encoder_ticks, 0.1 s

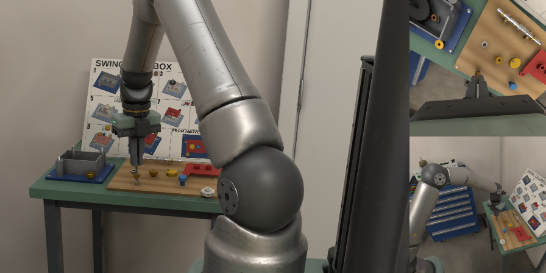R joints 56 41 -10 90 9 49 -13, 299 -513 66, 0 0 -100, -83 -55 0, 5. Torso joints 542. Base. Camera 103 604 502, 2 -95 -31, -100 -4 4
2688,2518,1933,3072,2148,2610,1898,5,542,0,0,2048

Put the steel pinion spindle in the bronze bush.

2675,2512,1928,3018,2144,2670,1917,0,542,0,0,2048
